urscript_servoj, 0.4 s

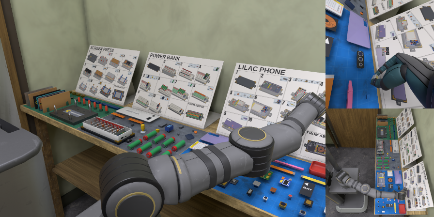R joints 37 88 93 32 -61 72 -58, 655 -99 33, 0 0 -100, 66 75 0, 4, tips 13 26 105, 13 49 106, 5 37 58. Torso joints 489. Base. Camera -202 -282 494, 73 57 -37, 61 -79 -2
servoj([0.6379, 1.5343, 1.6316, 0.5570, -1.0723, 1.2612, -1.0040])
rq_move(243)
set_thumb([0.013, 0.026, 0.105])
set_index([0.013, 0.049, 0.106])
set_middle([0.005, 0.037, 0.058])
set_torso([0.489])
set_base([0.000, 0.000, 0.0000])

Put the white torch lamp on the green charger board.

servoj([0.8702, 1.5060, 1.6614, 0.9444, -1.1086, 1.2283, -0.8340])
rq_move(254)
set_thumb([0.014, 0.033, 0.103])
set_index([0.014, 0.043, 0.104])
set_middle([0.005, 0.037, 0.057])
